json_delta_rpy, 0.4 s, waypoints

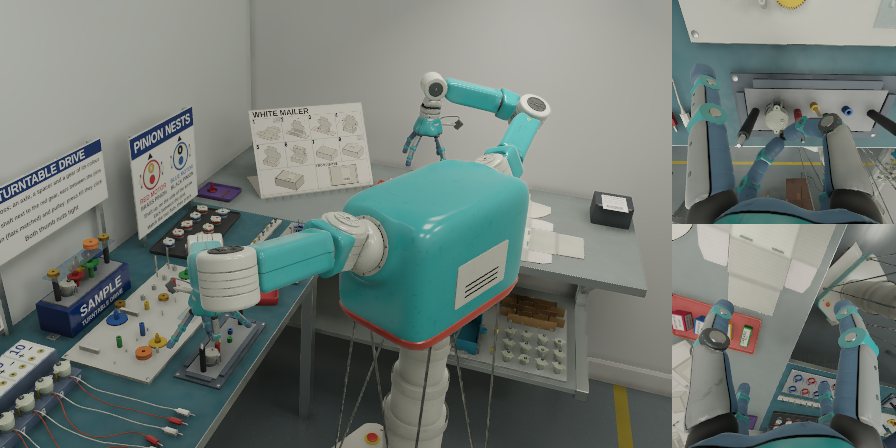R 340 -375 244, 1 1 -100, 0 100 1, 126, tips 0 -73 123, 72 0 123, 0 72 123, -72 0 123. L 242 459 64, 0 0 -100, 96 -29 0, 6, tips 0 10 111, 87 0 116, 0 -9 111, -86 0 117. Base. Camera -705 1066 925, 62 -64 -46, -70 -71 5

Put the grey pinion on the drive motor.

{"right": {"position": {"x": 0.7, "y": 0.1, "z": -0.2}}, "left": {"position": {"x": -3.8, "y": 1.0, "z": -18.4}, "rotation": {"roll": 0.0, "pitch": 0.3, "yaw": -1.2}, "grip": 0.00, "thumb": {"thumb_x": 0.0, "thumb_y": -2.5, "thumb_z": -1.7}, "index": {"index_x": 0.4, "index_y": 0.0, "index_z": -0.3}, "middle": {"middle_x": 0.0, "middle_y": 5.4, "middle_z": -3.4}, "ring": {"ring_x": 0.0, "ring_y": 0.0, "ring_z": 0.2}}}
